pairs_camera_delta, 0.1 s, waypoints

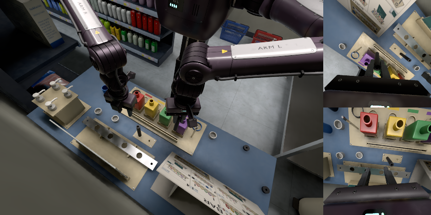R -158 18 626, -5 53 85, 94 31 -14, 39. L 66 49 575, -5 54 84, -100 2 -8, 16. Base. Camera 719, 4 -54 -84

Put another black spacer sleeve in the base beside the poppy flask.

R: position x=+22 y=+20 z=+3 rotation rx=-0.9 ry=+6.3 rz=+9.2 | L: position x=+27 y=-8 z=-9 rotation rx=+1.1 ry=-7.0 rz=-11.9 grip=-16 | base forward=+0 left=+0 turn_left=+0.0
